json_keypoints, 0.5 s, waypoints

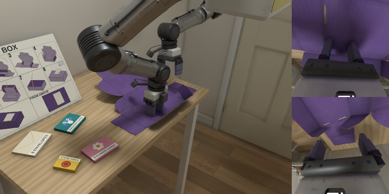R 312 -88 913, -16 2 -99, 96 -21 -16, 94. L 255 104 814, 0 0 -100, -3 -100 0, 45. Base. Camera -238 873 1408, 50 -71 -51, -80 -60 5
{"right": {"points": [331.3, -90.2, 1031.7, 257.0, -75.7, 922.5, 366.9, -100.1, 904.1]}, "left": {"points": [254.8, 104.4, 933.8, 254.2, 72.1, 813.9, 255.9, 136.6, 813.8]}, "base": [0.0, 0.0, 0.000]}

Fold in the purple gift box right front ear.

{"right": {"points": [341.3, -77.3, 1034.4, 264.4, -75.5, 926.1, 376.6, -78.0, 906.3]}, "left": {"points": [254.2, 104.7, 929.3, 253.3, 72.1, 809.4, 255.2, 136.7, 809.3]}}
